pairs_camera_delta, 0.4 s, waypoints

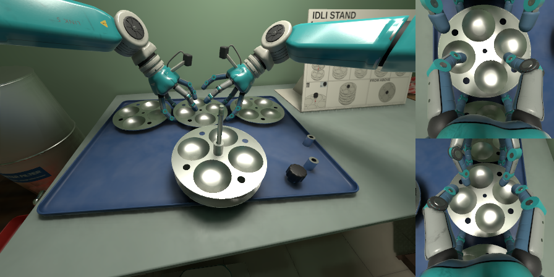R 27 -115 440, -70 57 42, 43 -14 89, 114, tips 0 -63 124, 64 0 123, 0 64 123, -64 0 123. L -73 -99 442, 50 61 61, 67 18 -72, 86, tips 0 50 124, 49 0 123, 0 -50 123, -50 0 123. Base. Head -6 42. Camera 257, 0 -74 -67

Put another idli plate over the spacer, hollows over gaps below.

R: position x=-7 y=+0 z=-3 rotation rx=-0.5 ry=-5.2 rz=+5.8 grip=-1 thumb thumb_x=+0 thumb_y=+0 thumb_z=+0 index index_x=+0 index_y=+0 index_z=+0 middle middle_x=+0 middle_y=-1 middle_z=+0 ring ring_x=+1 ring_y=+0 ring_z=+1 | L: position x=+9 y=-2 z=-1 rotation rx=+0.9 ry=+5.3 rz=-5.9 grip=-1 thumb thumb_x=+0 thumb_y=+0 thumb_z=+0 index index_x=+0 index_y=+0 index_z=+0 middle middle_x=+0 middle_y=+1 middle_z=+0 ring ring_x=+0 ring_y=+0 ring_z=+1 | base forward=+0 left=+0 turn_left=+0.0
